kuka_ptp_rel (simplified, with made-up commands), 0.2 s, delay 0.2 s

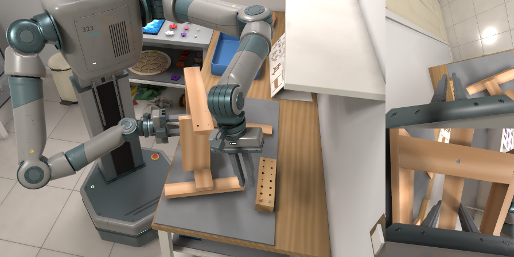R joints 33 24 -85 122 138 29 -20, 429 182 972, 46 89 2, -7 2 100, 50. L joints 99 18 -99 76 -100 83 9, 780 106 1079, 31 12 -94, -72 -61 -32, 17. Torso joints 771. Base. Camera 1152 -303 1818, -60 38 -71, 54 84 -1

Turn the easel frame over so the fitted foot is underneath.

R: PTP_REL {A1 -0.02, A2 0.02, A3 0.00, A4 -0.01, A5 -0.07, A6 -0.02, A7 0.05}
R: GRIP(39.5)
L: PTP_REL {A1 -3.47, A2 0.77, A3 0.48, A4 -4.40, A5 2.30, A6 -0.41, A7 -4.01}
